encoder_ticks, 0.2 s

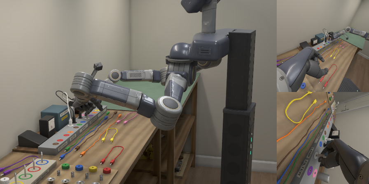R joints 20 64 -72 60 81 -47 -80, 659 -9 63, 58 3 -81, -9 100 -2, 0, tips 15 40 123, 16 59 125, 6 45 63, -11 43 56, -22 42 51. L joints 95 75 -66 75 125 -100 -16, 357 421 240, -24 -67 -70, -94 34 0, 13, tips 15 -27 125, 15 -67 125, 6 -43 74, -10 -40 66, -21 -39 59. Torso joints 590. Base. Camera -427 1780 681, 40 -89 -24, -91 -41 0
2276,2781,1228,2734,2967,1517,1134,0,15,40,123,16,59,125,6,45,63,-11,43,56,-22,42,51,3123,2904,1298,2900,3475,914,1872,13,15,-27,125,15,-67,125,6,-43,74,-10,-40,66,-21,-39,59,590,0,0,2048

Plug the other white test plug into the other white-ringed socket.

2279,2770,1227,2723,2970,1517,1117,0,23,80,97,26,16,97,6,45,63,-11,43,56,-22,42,51,3122,2905,1298,2900,3476,915,1873,13,16,-27,124,15,-67,125,6,-43,74,-10,-41,65,-22,-39,60,590,0,0,2048
